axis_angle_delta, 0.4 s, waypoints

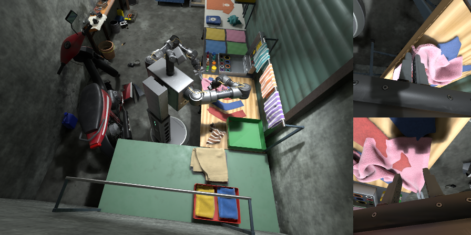R 461 -180 911, 28 30 -91, -92 34 -18, 42. L 552 17 846, 8 -49 -87, 84 -44 32, 4. Base. Camera -589 -667 2278, 36 32 -88, 70 -72 2

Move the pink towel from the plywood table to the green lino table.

right position: -2.8 2.3 -6.7; rotation: 0.20 0.42 -0.89 11.1
left position: 0.0 0.0 0.0; rotation: -0.69 -0.09 0.72 0.1; gripper: 0.3
base: 0.0 0.0 0.0
